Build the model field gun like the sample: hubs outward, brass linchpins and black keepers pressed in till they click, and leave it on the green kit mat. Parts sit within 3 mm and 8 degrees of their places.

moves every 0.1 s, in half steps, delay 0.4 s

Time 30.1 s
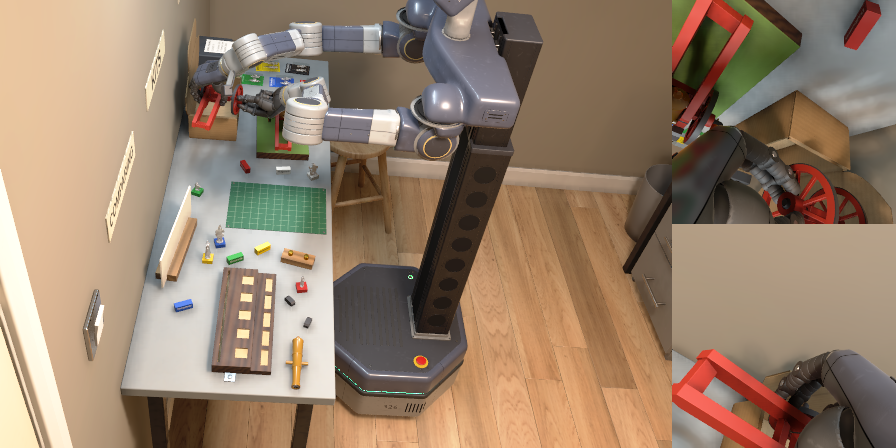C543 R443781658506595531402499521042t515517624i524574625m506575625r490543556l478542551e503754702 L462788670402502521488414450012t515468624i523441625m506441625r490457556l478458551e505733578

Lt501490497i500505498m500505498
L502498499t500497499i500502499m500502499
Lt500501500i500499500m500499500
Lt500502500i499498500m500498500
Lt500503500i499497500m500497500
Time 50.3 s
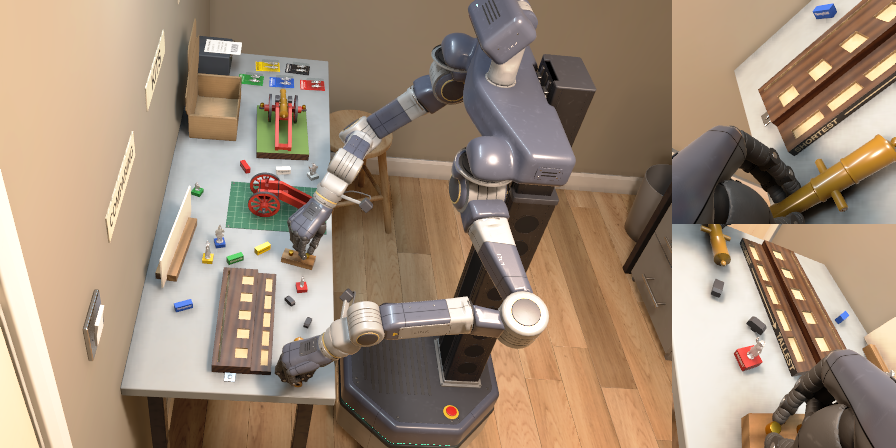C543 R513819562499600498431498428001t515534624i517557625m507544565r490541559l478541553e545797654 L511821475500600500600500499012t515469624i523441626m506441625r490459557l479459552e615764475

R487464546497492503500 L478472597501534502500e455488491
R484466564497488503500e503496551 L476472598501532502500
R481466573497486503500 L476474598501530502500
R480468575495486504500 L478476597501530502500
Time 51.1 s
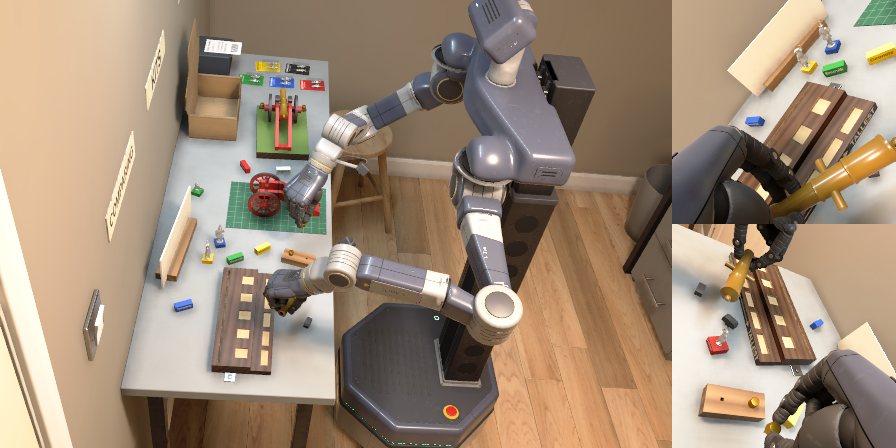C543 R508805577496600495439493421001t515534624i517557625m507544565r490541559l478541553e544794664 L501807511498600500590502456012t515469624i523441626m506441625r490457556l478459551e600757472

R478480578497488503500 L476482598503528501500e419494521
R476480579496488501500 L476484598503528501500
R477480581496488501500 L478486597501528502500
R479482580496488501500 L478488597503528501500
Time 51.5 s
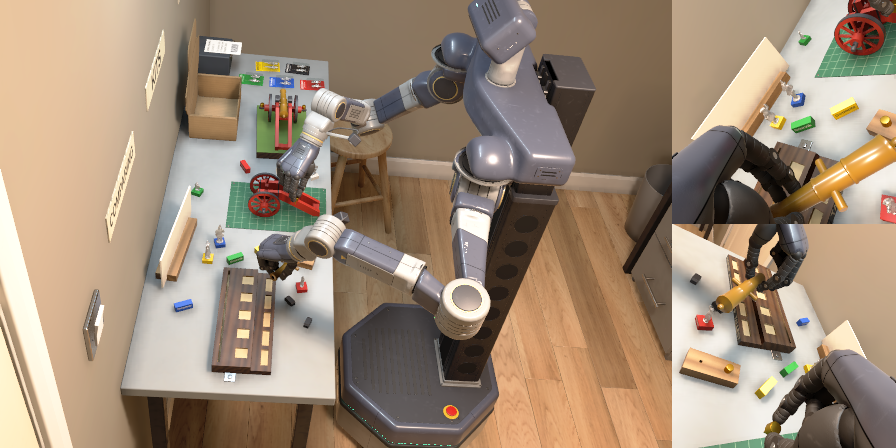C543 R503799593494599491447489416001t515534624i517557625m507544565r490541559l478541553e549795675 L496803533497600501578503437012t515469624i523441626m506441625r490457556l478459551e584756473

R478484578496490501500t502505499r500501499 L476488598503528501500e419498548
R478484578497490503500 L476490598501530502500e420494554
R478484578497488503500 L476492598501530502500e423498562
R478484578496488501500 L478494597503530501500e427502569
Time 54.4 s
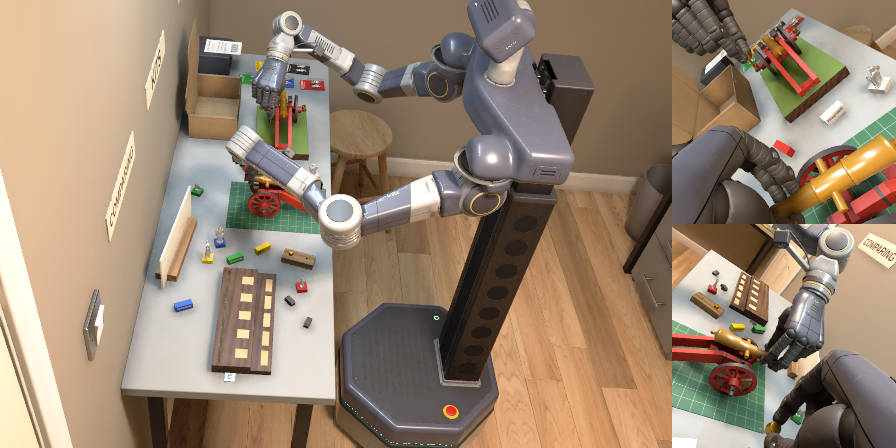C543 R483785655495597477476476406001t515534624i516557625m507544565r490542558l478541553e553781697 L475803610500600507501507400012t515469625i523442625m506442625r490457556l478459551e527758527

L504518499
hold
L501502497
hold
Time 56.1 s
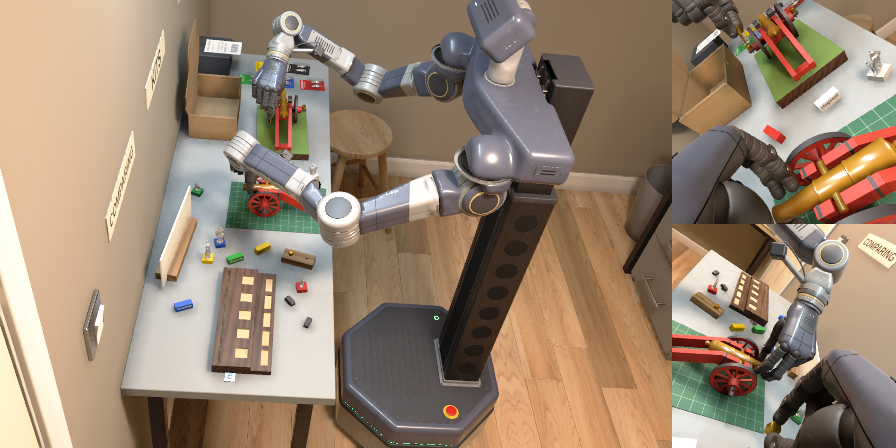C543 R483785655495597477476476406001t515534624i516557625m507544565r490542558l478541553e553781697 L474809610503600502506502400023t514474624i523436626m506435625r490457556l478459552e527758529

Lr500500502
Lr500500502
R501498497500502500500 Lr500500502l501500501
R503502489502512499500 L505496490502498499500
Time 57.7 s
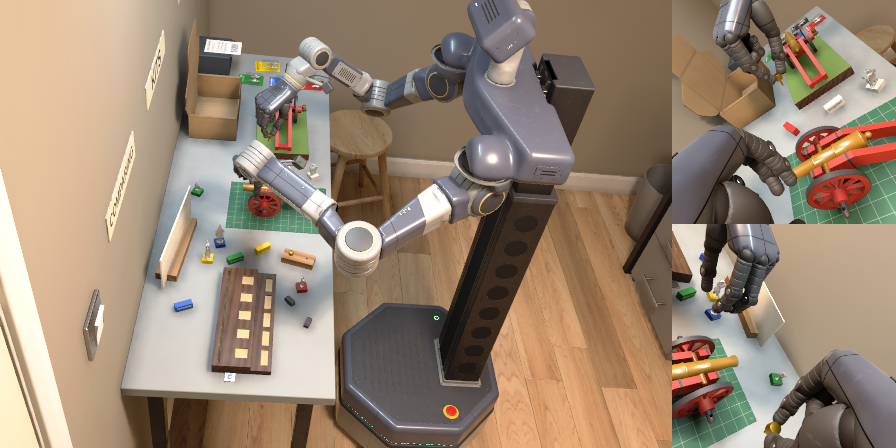C543 R483789637490599493420487442001t515534624i516557625m507544565r490542558l478541553e558790693 L479794589500599512516512402028t514475624i523432626m506432625r490460566l479460559e536757507

R501526468502548493500t500505499i501494498m500500499e469498461 L514480445507492502500
R500542479501532496500t501506498i501494498e491512471 L513482454506494500500
R501554491499516498500e515524487 L511484463504496501500
R504552499t501507498 L509490474503496501500
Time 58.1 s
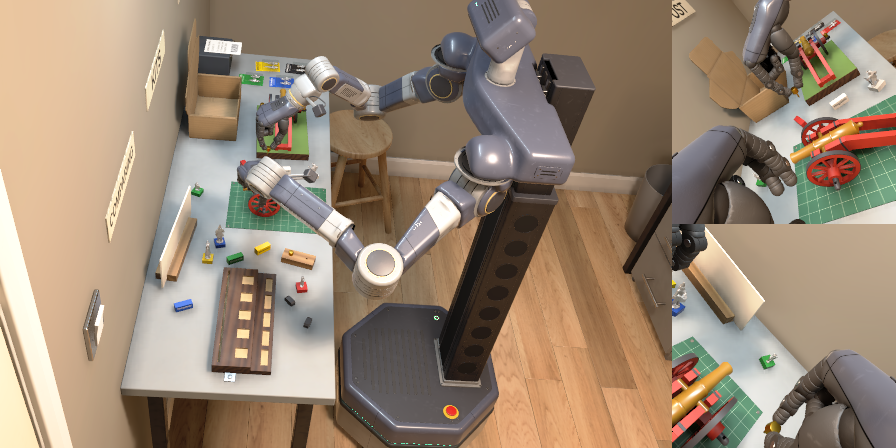C543 R483793629493600499403493477001t515535624i516557625m507545564r490543557l478541552e552790686 L483789576496598518523519404028t514475624i523432626m506432625r490460566l479460559e545759495

R503538501 L508492485503498501500
R501520502 L504496492
L501498497
hold
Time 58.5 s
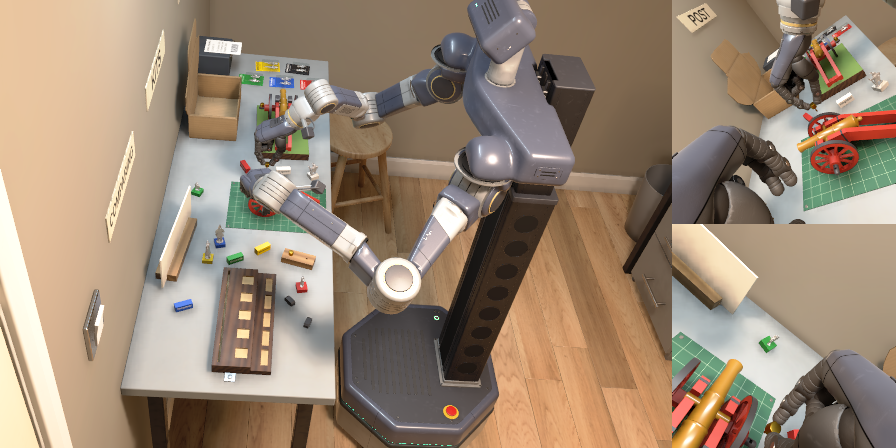C543 R483803625496600500400496497001t515534624i516557625m507544564r489543557l478542552e550793681 L485785566494597523527523407028t514475624i523432626m506432625r490460566l479460559e553761488

hold
hold
hold
hold
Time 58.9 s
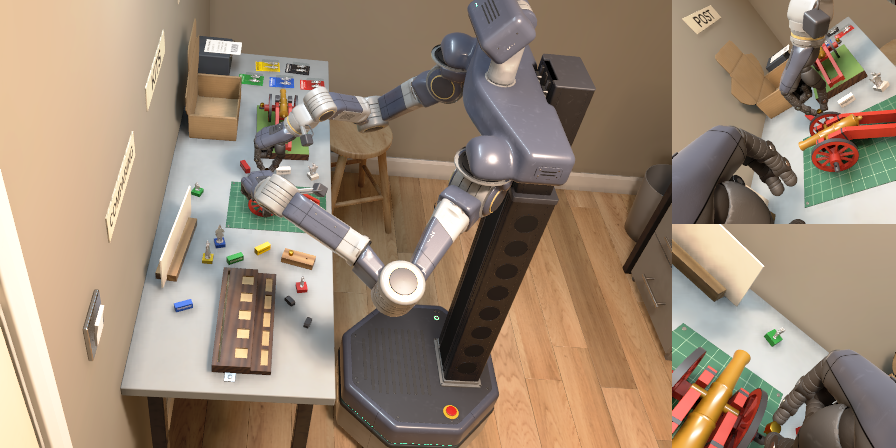C543 R483807625496600500400496497001t515534624i516557625m507544564r489543557l478542552e553796680 L485785564494597524527524407028t514475624i523432626m506432625r490460566l479460559e555761487

R503500503 L503500503
hold
R503498501
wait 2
R503504501500500494500
R501508502499500490500
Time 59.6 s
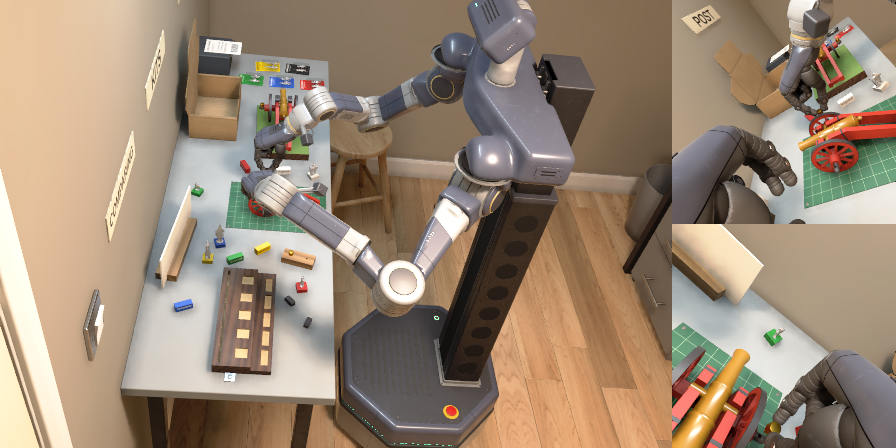C543 R483807625496600500400496497001t515534624i516557625m507544564r489543557l478542552e553796680 L485785565494597523527524407028t514475624i523432626m506432625r490460566l479460559e555761487

R501508502500500492500
R501508502
R499508503
R501508504 L503498501
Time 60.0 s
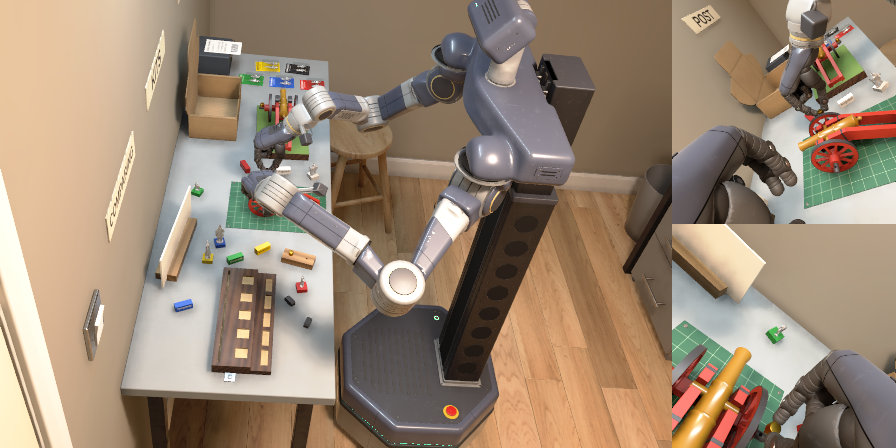C543 R484808625499600500400499497001t515534624i516557625m507544564r489543557l478542552e553795680 L485785565494597523527524407028t514475624i523432626m506432625r490460566l479460559e555761487

R501506504
R501506502
hold
hold
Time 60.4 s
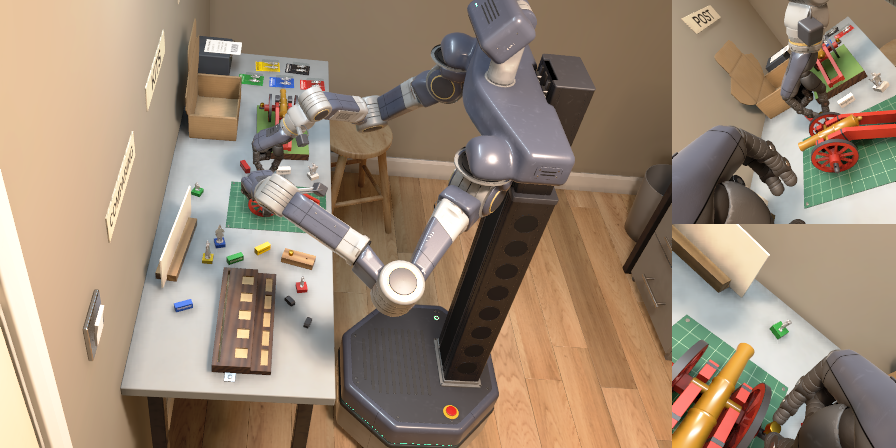C543 R483810625502600500400502497001t515534624i516557625m507544564r489543557l478542552e553795680 L485785565494597523527524407028t514475624i523432626m506432625r490460566l479460559e555761487

hold
hold
hold
R502502499
hold
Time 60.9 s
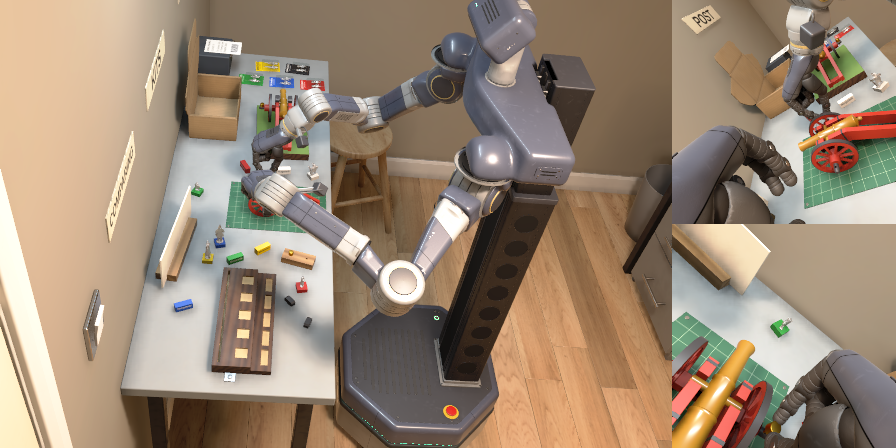C543 R483811626502600500400502497001t515535624i516557625m507544564r489543557l478542552e553796680 L485785565494597523527524407028t514475624i523432626m506432625r490460566l479460559e555761487

hold
Rt501507498i501493498
Rt501508498i501492498m500501499r500500499
Rt501507498i501494498
Rt500502499i500498499m499500500
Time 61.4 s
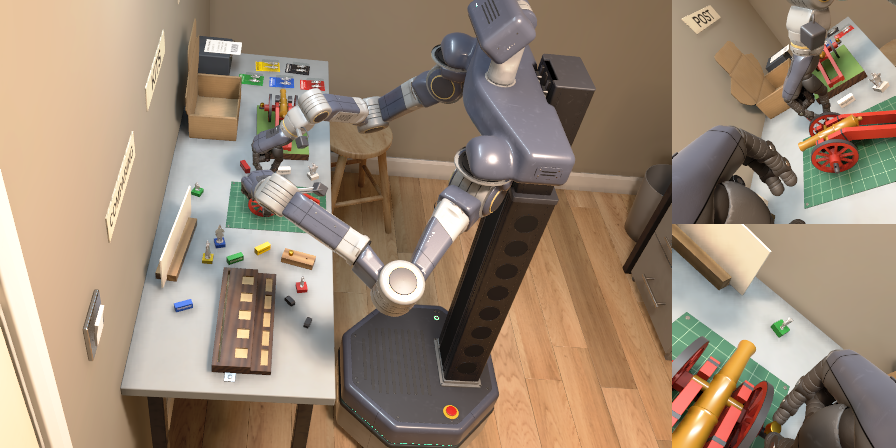C543 R483811626502600500400502497001t515535624i516557625m507544564r489543557l478542552e553796680 L485785565494597523527524407028t514475624i523432626m506432625r490460566l479460559e555761487

R503498501t500499500i500501500m500499501r500500501
Rt500498500i500502500
R501500502t500497500i500503500
Rt500496500i499504500
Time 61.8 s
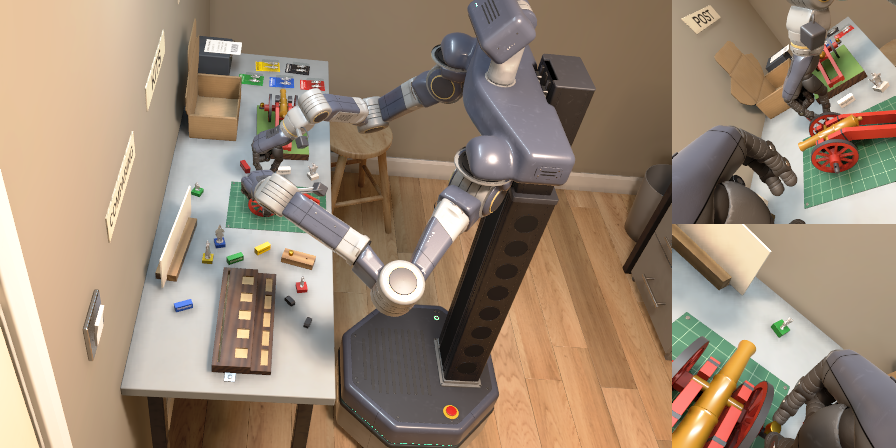C543 R483811626502600500400502497001t515535624i516557625m507545563r490543556l478542552e553796680 L485785565494597523527524407028t514475624i523432626m506432625r490460566l479460559e555761487

R503496501t500496500i499506500m500499504r500498503l501498503
R504484499m500500504r500499504l500499503
R502472499m500500503r500498506l501498505
R500462500i500502500m500498504r500499505l500500503
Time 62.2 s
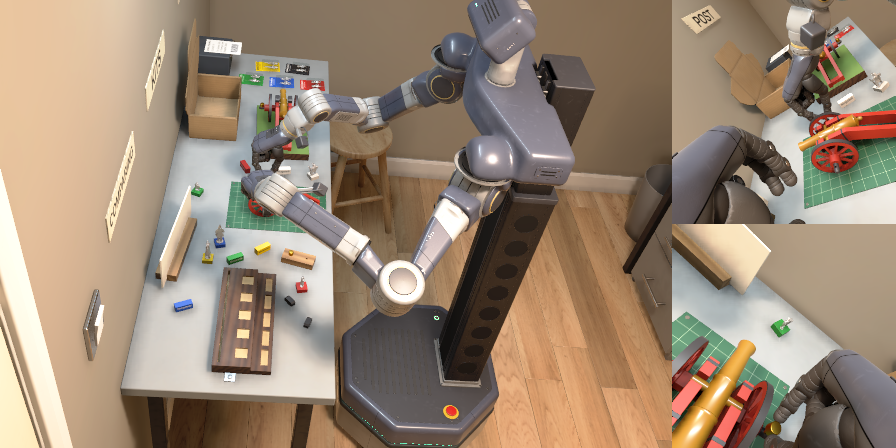C543 R483811626502600500400502497005t515532624i516559625m507544564r490543557l478542552e553796680 L485785565494597523527524407028t514475624i523432626m506432625r490460566l479460559e555761487

R503458501m500498504r500498503l500500503
R503462501r500500502l500500502e478478505
R502470499m500500502r500500502e483480505
R502484499
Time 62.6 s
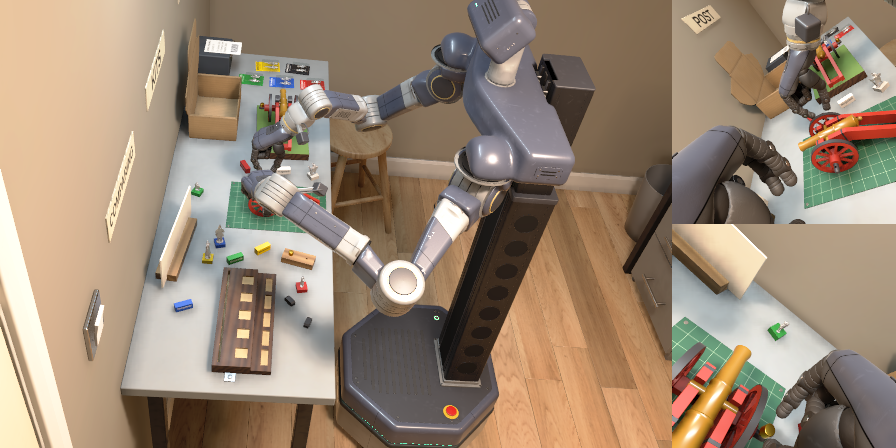C543 R483807626502600500400502497010t515529624i515565625m507544568r490541562l478540556e552795680 L485785565494597523527524407028t514475624i523432626m506432625r490460566l479460559e555761487

Rm499501502
Rl501499501
hold
R503498501m500501501
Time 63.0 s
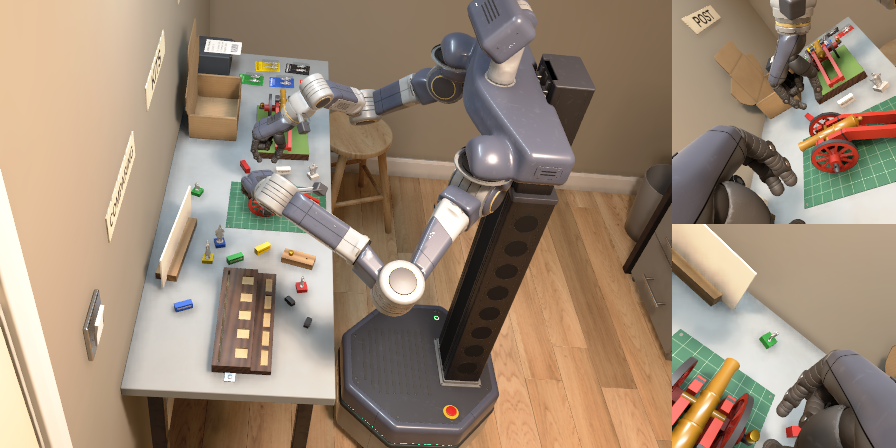C543 R483800625502600500400502497010t515528624i515566625m507542572r490540566l478540558e547790680 L485785565494597523527524407028t514475624i523432626m506432625r490460566l479460559e555761487

Lt501504501i500495501m499503498
Lt500515502i498482502m499516487
Lt500528500i494471500m499523469
Lt500531498i493470497m500519458
Lt501523497i494481496m501508466
Lm501502484
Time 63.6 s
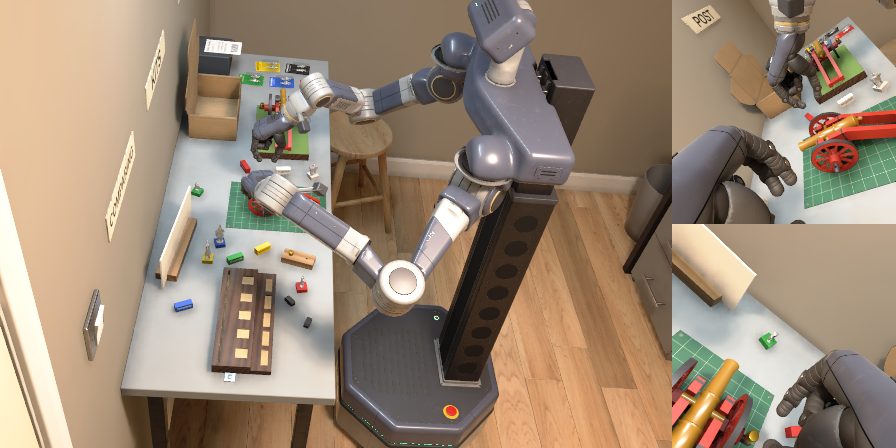C543 R483800625502600500400502497011t515528624i515566625m506543574r490540566l479539559e547790680 L485785565494597523527524407030t515477625i523428626m506434623r490460566l479460559e555761487

Lt500504499m501501494
Lm500500497
Li500499500
hold
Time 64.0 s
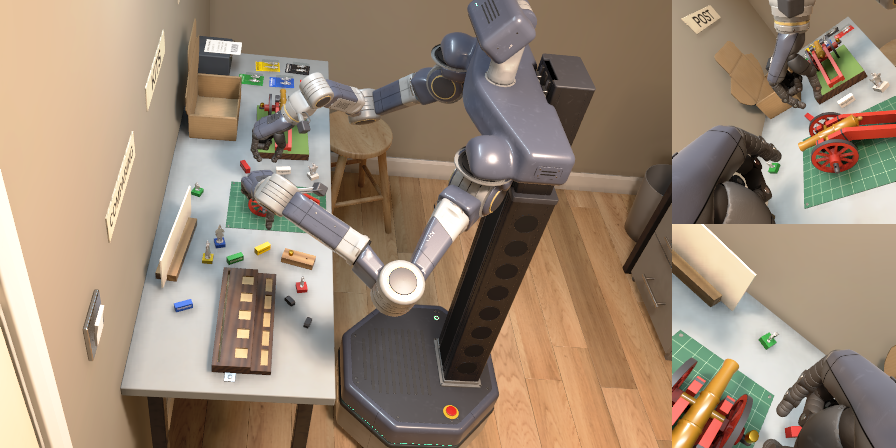C543 R483800626502600500400502497011t515528624i515566625m506543574r490540566l479539559e547790680 L485785565494597523527524407068t515510624i516396624m506457579r490460566l479460559e555761487

hold
R502496508499488504500 L506504494498496501500t500496501i500510502
R503492516500476506500 L514512483496492499500t500489501i500512502
R503488522500464506500 L520518471495490497500t500489501i500512501
R504486526499456509500 L525522461493488498500t500487500i500512500
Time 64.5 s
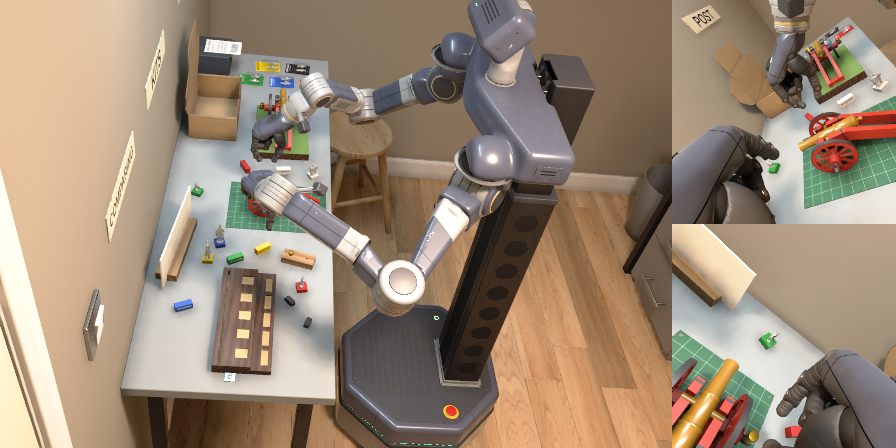C543 R483800626502600500400502497011t515528624i515566625m506543574r490540566l479539559e547790680 L485785565494597523527524407071t515512623i515394623m506457575r490460566l479460559e555761487

R503486530497454509500 L531524451491484497500t500488500i500511500e546500473
R503484530494452508500 L535526443491480497500t500488500i500511500e554496471
R503484530494452508500 L536528441490480495500t500488500i500511500
R503486530494452508500 L536530441490480495500t500489500i500510500
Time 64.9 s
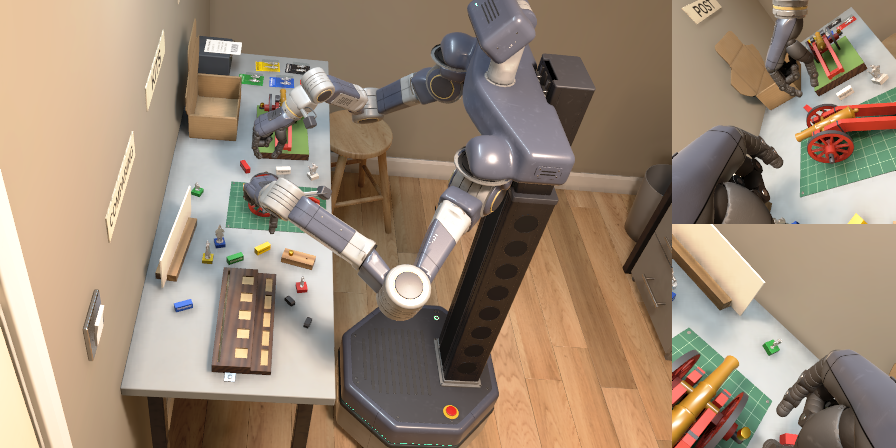C543 R483798628498600500402498480011t515528624i515566625m506543574r490540566l479539559e551791684 L488788561493598521532522408056t515502624i515406626m506457575r490460566l479460559e559762484

R501486529494450508500 L534534441490480495500t500491500i500505500
R501486531494450506500 L533542446490482495500t500498499i500505499e552502486
R501486531494452506500 L529548451490482495500t501484497i502520496m500500497r500500498l500500499
R503486530494452506500 L526550456492484494500t500499500i500503500m500500499r500500501l500500501
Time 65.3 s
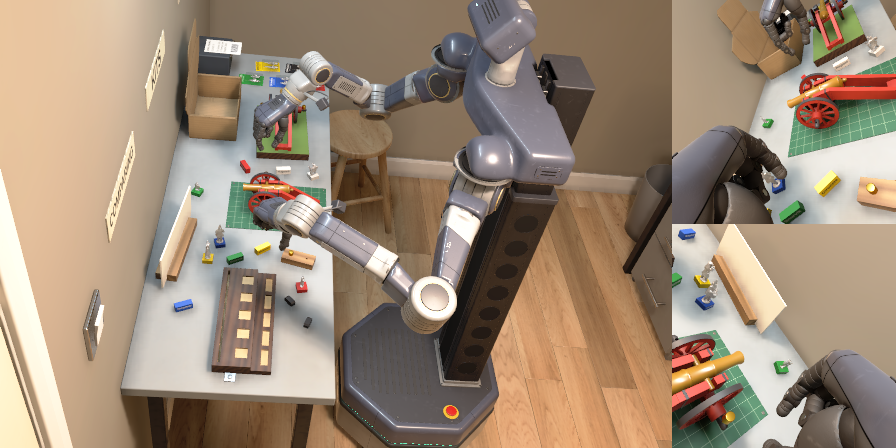C543 R483795635492600495416491447011t515528624i515566625m506543574r490540566l479539559e558792691 L495794548494599513546514412034t515488624i515420626m506457575r490460566l479460559e572763478

R501486529491452505500 L521550466492486494500t501486497i501512497m500500498r500500499l500500499
R500486527490454503500 L516544476494490495500t499506501i498490501m500500502r500500501l500500501
R501488523492462502500e480472508 L510532484497494497500i499492501
R501490516495474504500 L507522489497496499500
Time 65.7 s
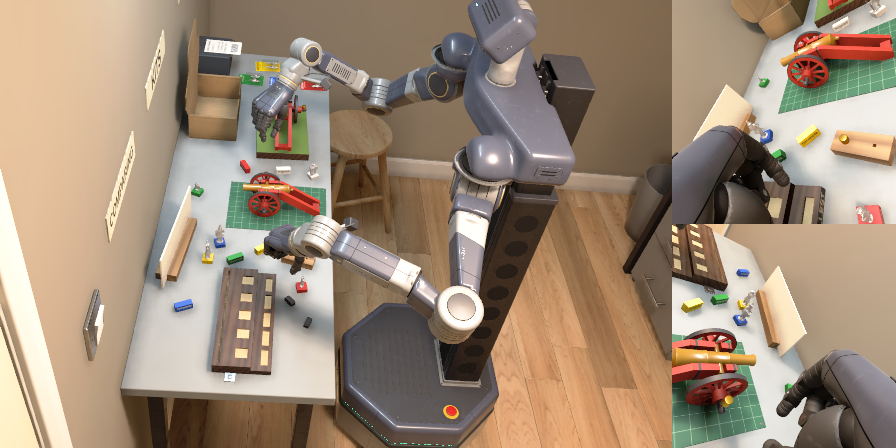C543 R483792641491599487442484420011t515528624i515566625m506543574r490540566l479539559e559789695 L502803536496600505559506419019t515479624i516431625m506457574r490460565l479460559e584764475

R503494510499486503500 L505510494
hold
hold
hold
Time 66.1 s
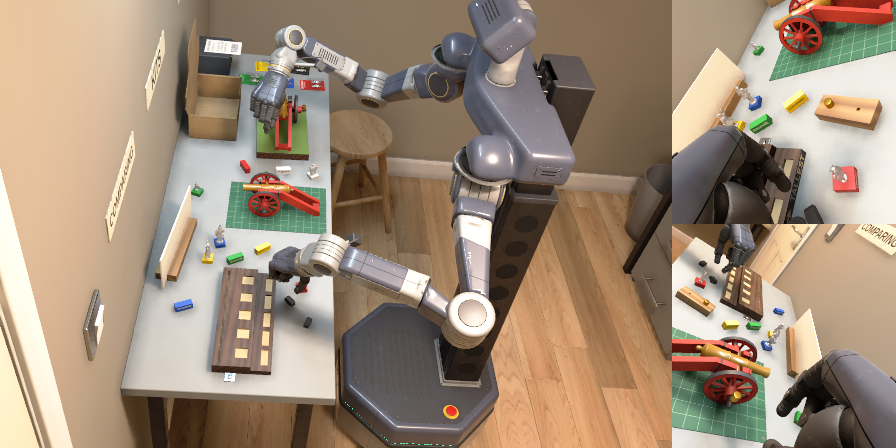C543 R483789646494597478472477407011t515528624i515566625m506543574r490540566l479539559e555784696 L505813529500600501565501424017t515476624i515431625m506457574r490460566l479461559e590768475

L500512500500496500500
L500526500500492500500e501506502
L500532500500492500500
L500532500
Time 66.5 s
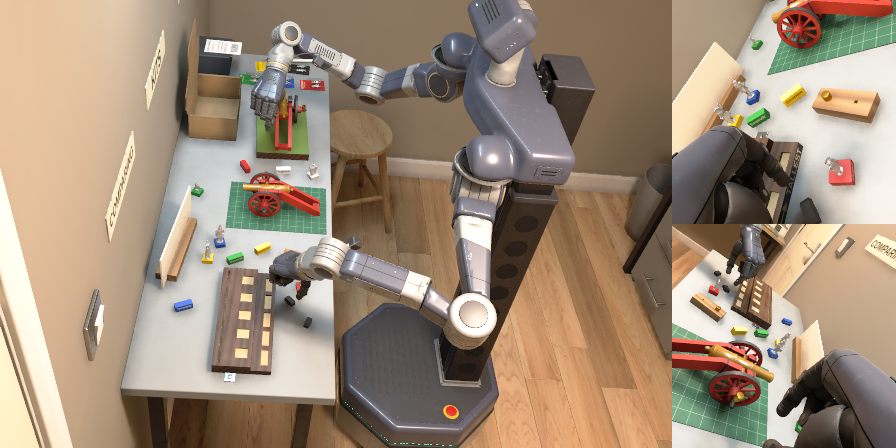C543 R483788648494597477478476405011t515528624i515566625m506543574r490540566l479539559e554783697 L505814529500600500566500425022t515479624i515427625m506457575r490460566l479460560e591768475

L503528501500498500500
L502522499
L502512499
hold
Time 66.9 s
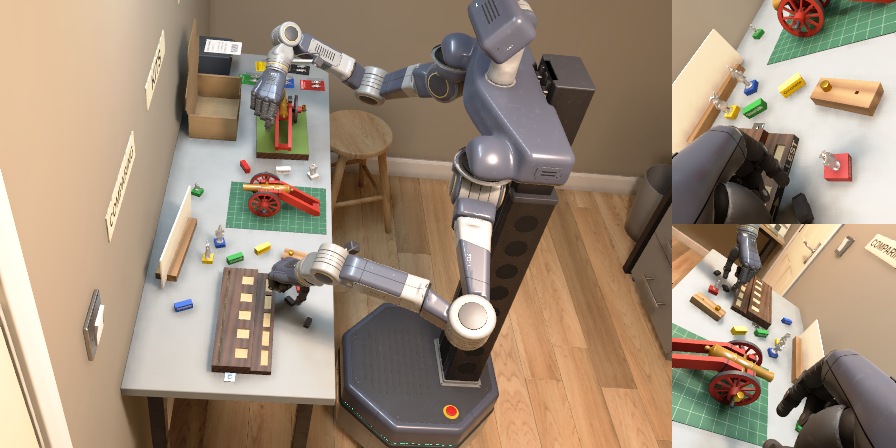C543 R483789648494597477478476406011t515528624i515566625m506543574r490540566l479539559e554783697 L505820529500600500569500428022t515479624i515427625m506457575r490460566l479460560e592770476

hold
hold
Lt501495500i500504500
hold
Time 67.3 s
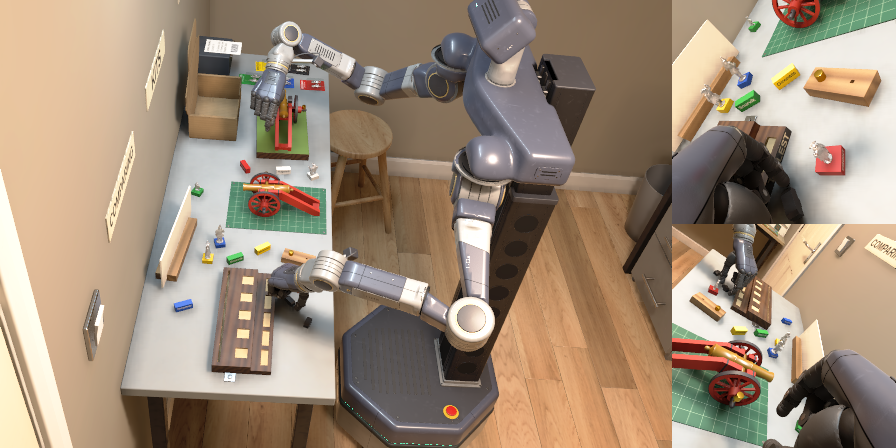C543 R483789648494597477478476406011t515528624i515566625m506543574r490540566l479539559e554783697 L505824528500600500570500428022t515479624i515427625m506457575r490460566l479460560e592772477

Lt500496500i499504500
Lt500497500i500504500
Lt500497500i500504500
Li500505500
Lt500497500i500505500
Lt500499500i500501500
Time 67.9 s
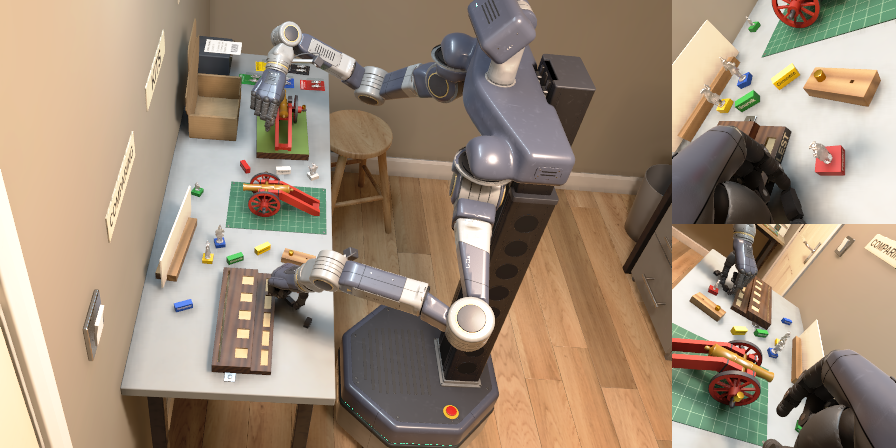C543 R483789648494597477478476406011t515528624i515566625m506543574r490540566l479539559e554783697 L505824528500600500570500428015t515475624i515431625m506457575r490460566l479460560e592772477

Lt500495499i501505498m500500499r500500499l500500499
Lt500491498i501509497m500500497r500500497l500500497
Lt500489497i501510497l501500497
Lt501488497i501510497m500500497r500500497
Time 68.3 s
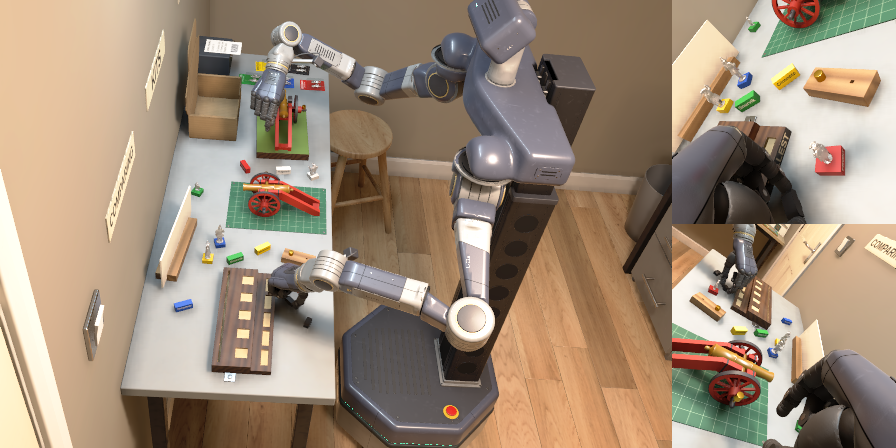C543 R483789648494597477478476406011t515528624i515566625m506543574r490540566l479539559e554783697 L505824528500600500570500428012t515473624i515435626m506457575r490460566l479460560e592772477

Lm500500497r500500497l501499498
Lm500500497l501500498
Lm500500497r500500497l500500498
L503490501m500500497r500500497l500500498
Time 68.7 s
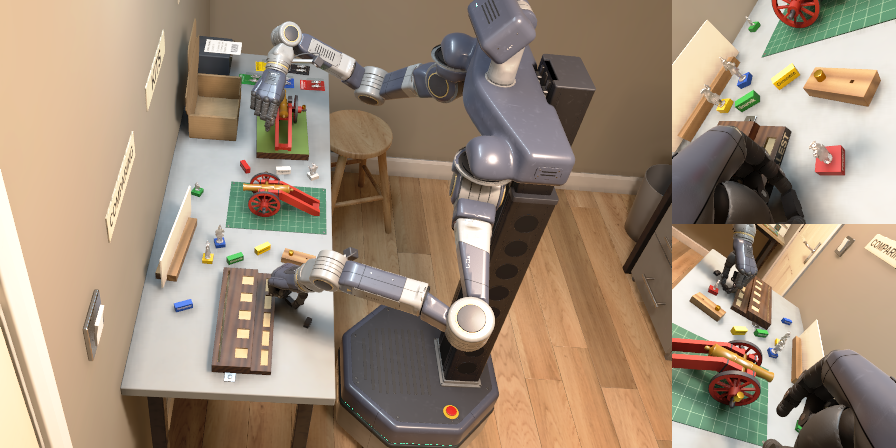C543 R483789648494597477478476406011t515528624i515566625m506543574r490540566l479539559e554783697 L505824528500600500570500428010t515472624i515436625m506457572r490460563l479460557e592772477

L501472502
L498456513500496500500m500500497r500499498l500499498
L494446535500488500500e472470492
L487446560500480500500m500500497r500499498l500499498
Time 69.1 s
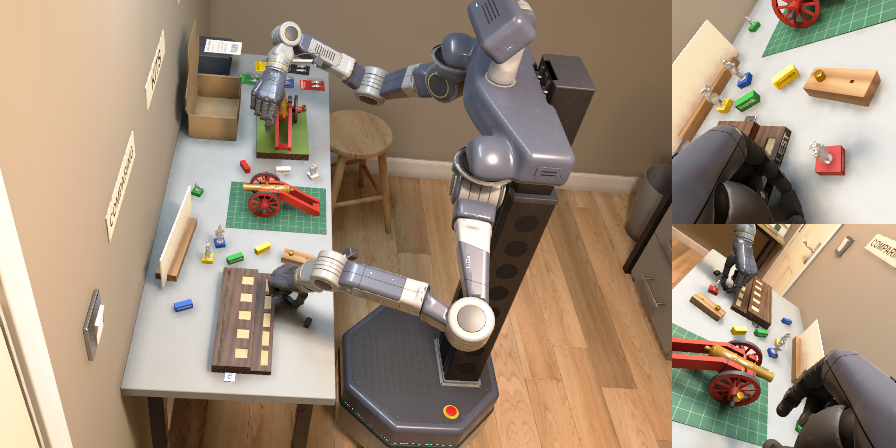C543 R483789648494597477478476406011t515528624i515566625m506543574r490540566l479539559e554783697 L505824528500600500570500428010t515472624i515436625m506456568r490460560l479460554e592772477

L482450583500474500500
L480454596500472500500
L477458601500472500500m500499499r499498499
L478464603500472500500e391482540
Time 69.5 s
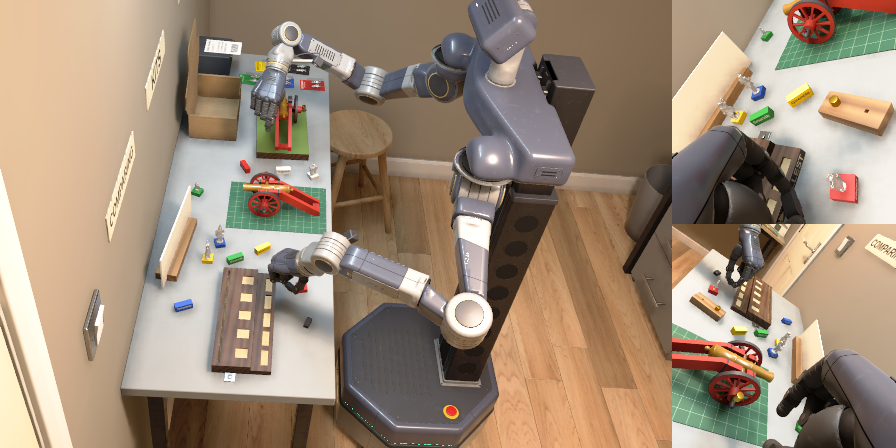C543 R483788647494597477478476406011t515528624i515566625m506543574r490540566l479539559e554783697 L504814534500600500574500433010t515472624i515436625m506456565r490459558l479459552e589768476

L478468603500472500500e389482553
L478470603500472500500e388482571
L478474605500472500500e393482581
R502500499 L478478605501472502500
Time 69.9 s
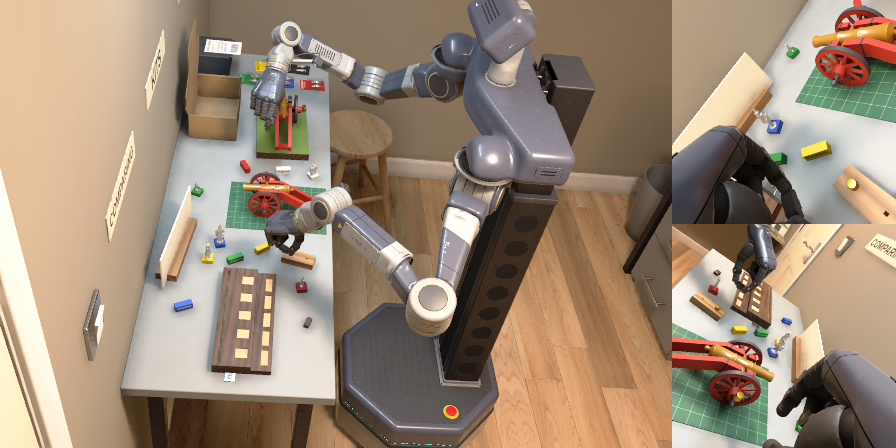C543 R483789648494597477478476406011t515528624i515566625m506543574r490540566l479539559e554783697 L498805555501600499586499449011t515472624i515436625m506456563r490458556l478459551e571764479

L478480605501472502500
L479486607500472500500e423484616
L477490608500470500500e436482623
L478496603500470500500e451484624
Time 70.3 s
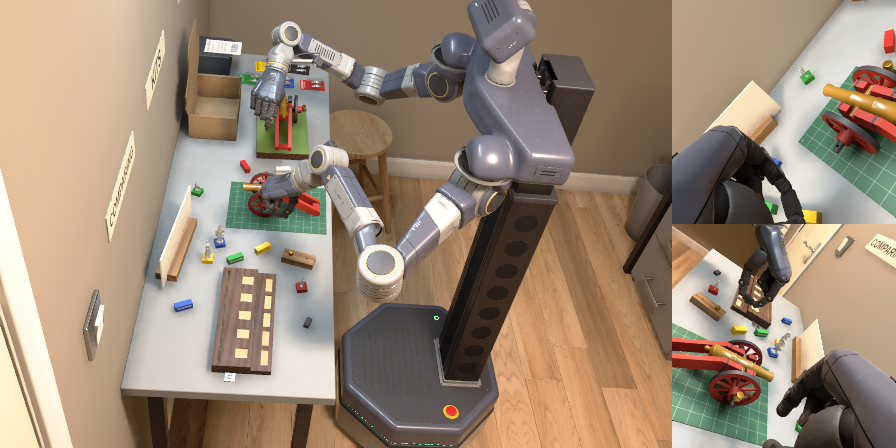C543 R483789648494597477478476406011t515528624i515566625m506543574r490540566l479539559e554783697 L493799578501600499595499469011t515472624i515436625m506456563r490457556l478459551e547759494

L482502596501470502500e467488621
L487514573501476502500
L494526535
L500526508502498499500
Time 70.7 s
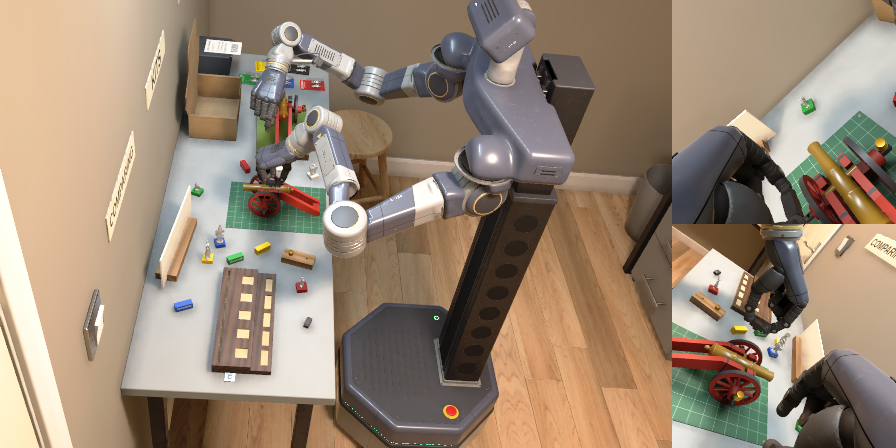C543 R483789648494597477478476406011t515528624i515566625m506543574r490540566l479539559e554783697 L488796599501600499599499488011t515472624i515436625m506456563r490457556l478459551e529756519

L503512497
L503504497501500502500
hold
hold
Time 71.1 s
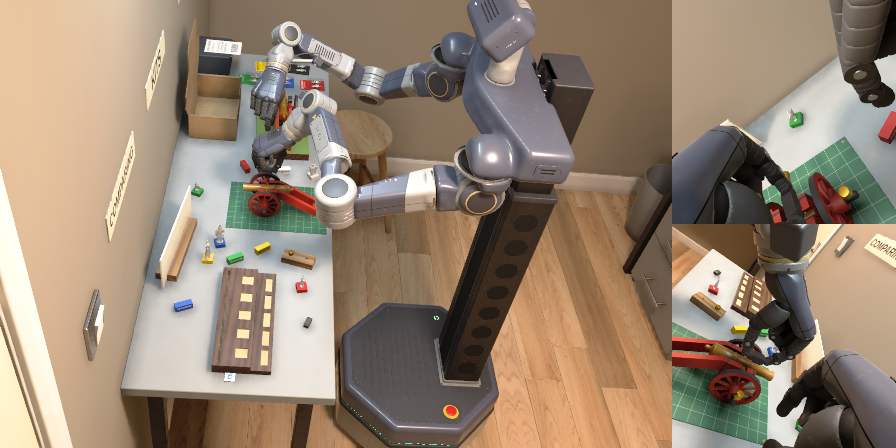C543 R483789648494597476478476406011t515528624i515566625m506543574r490540566l479539559e554783697 L484800615501600499600499505011t515472624i515436625m506456563r490457556l478459551e525755539

L503508497502500499500
L505516494504500499500
L505516494
L503514497
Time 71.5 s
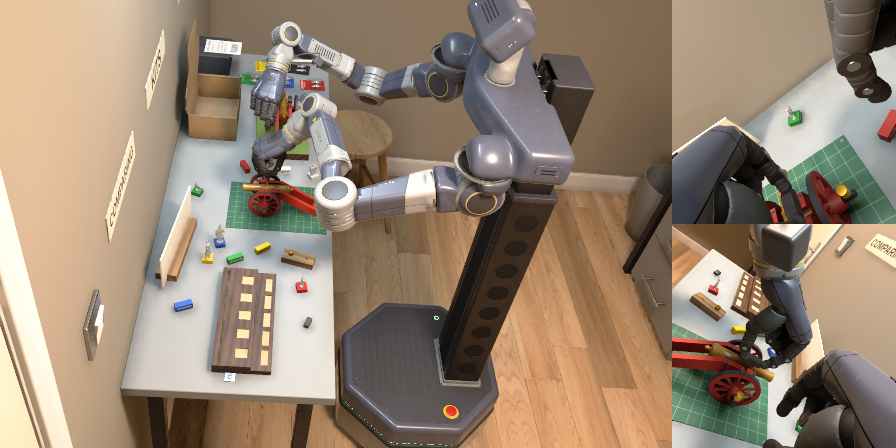C543 R483789648494597477478476406011t515528624i515566625m506543574r490540566l479539559e554783697 L484801615500600499600500505011t515472624i515436625m506456563r490457556l478459551e525757539

L502510499
L502506499
L502504499
hold
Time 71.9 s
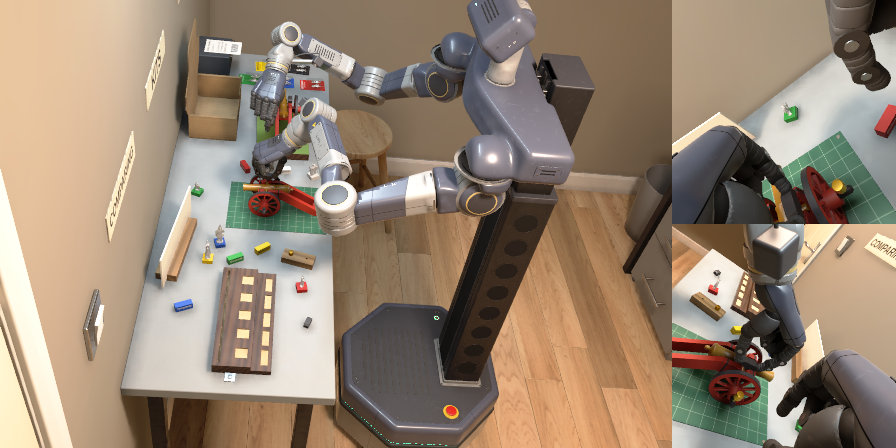C543 R483789648494597477478476406011t515528624i515566625m506543574r490540566l479539559e554783697 L485805615501600501600499505011t515472624i515436625m506456563r490457556l478459551e525759538

hold
hold
hold
L503500495
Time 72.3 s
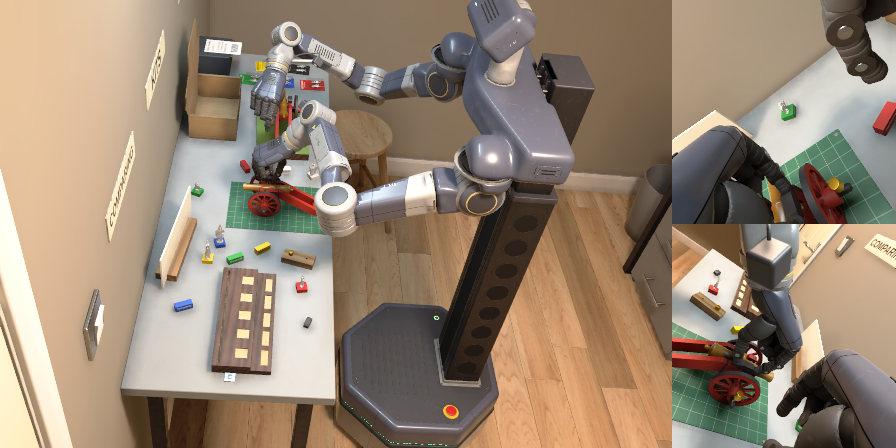C543 R483789648494597476478476406011t515528624i515566625m506543574r490540566l479539559e554783697 L484806615501600501600499505011t515472624i515436625m506456563r490457556l478459551e526760538

hold
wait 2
Lt501494499i501505499
L501498497t501500500i500501500
Lt500502500i500498500
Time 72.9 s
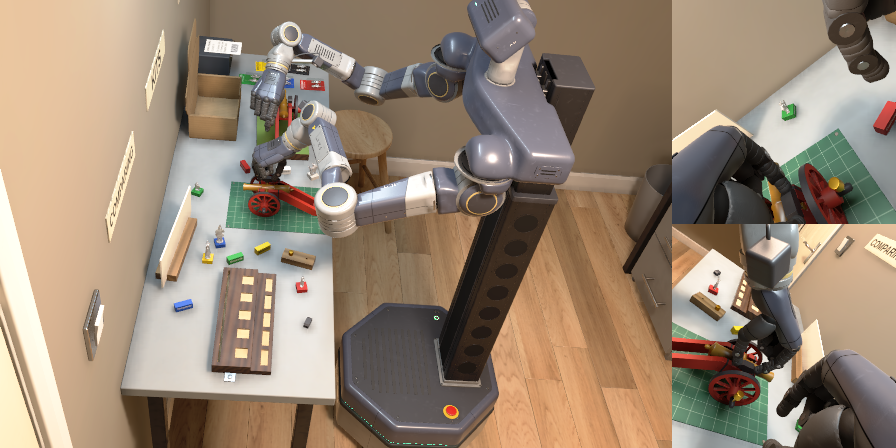C543 R483789648494597476478476406011t515528624i515566625m506543574r490540566l479539559e554783697 L485806614501600501600499505011t515472624i515436625m506456563r490457556l478459551e526760537

L501500497t500503500i500497500
Lt499503500i500496500
L501496497t500504500i500495500m500501503r500501502l500501501
L503480497t500505500m500501506r500503503l501503503e496484501
L502464499t500503500i500497500r500502506l501502505
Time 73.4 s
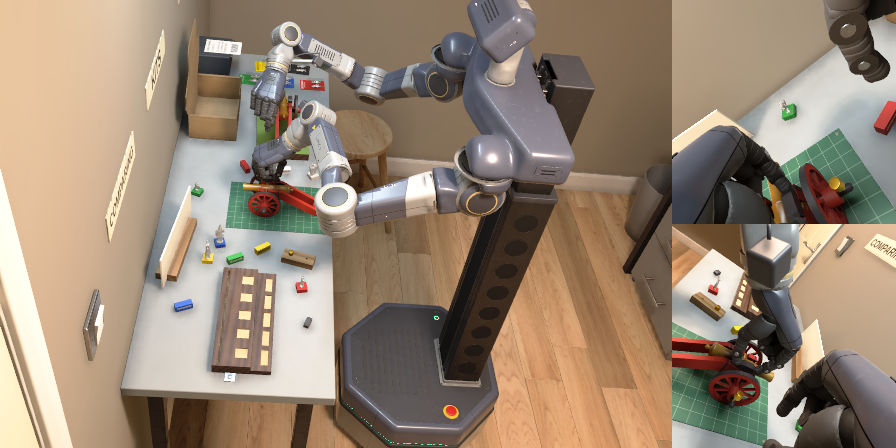C543 R483789648494597476478476406011t515528624i515566625m506543574r490540566l479539559e554783697 L484806614501600501600499505014t515474624i515434625m506456563r490457556l478459551e526760537

L502458499m500500506r500501504l500501503
L504462499m500500506r500500503l500500502
L501478497r500500502l500500502
L501492497r500500502
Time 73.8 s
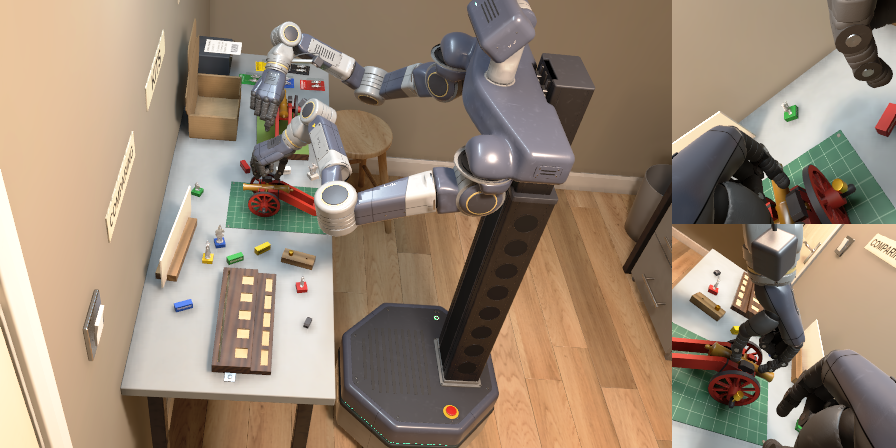C543 R483789648494597476478476406011t515528624i515566625m506543574r490540566l479539559e554783697 L484804614501600501600499505020t515478624i515429625m506457567r490460558l479461553e525758537

Lr500500502l501500502
Lr500500502l501500502
R503498497 L503500495500502500500r500500502
R506502486500502500500 L509502481500510500500r500500502
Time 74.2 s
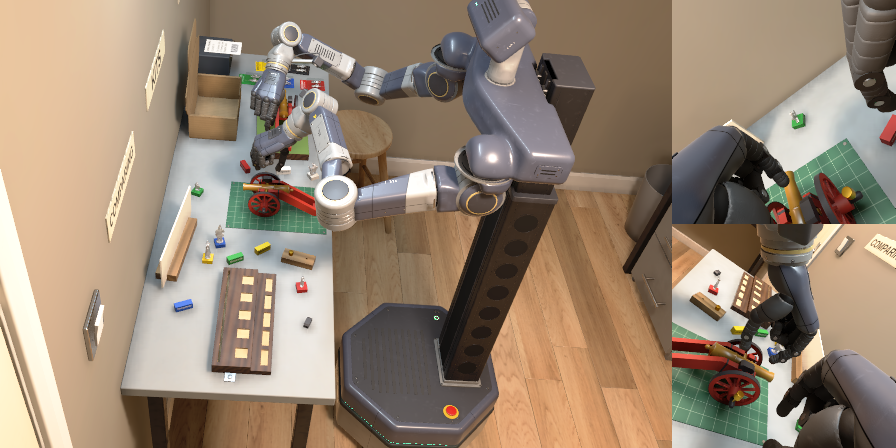C543 R483789648494597476478476406011t515528624i515566625m506543574r490540566l479539559e554783697 L484797614501600501600499505021t515479624i515428625m507457573r490460563l478461557e525755538

R509506470502506499500 L515504460500520500500i500499500l500500501
R514508450504508499500 L522506435500532500500e521510412
R518510436506510498500 L526508416500544500500e537512384
R520510423506512498500 L531506404500550500500e555514374
R522510416506514498500 L534504401500550500500e570514376
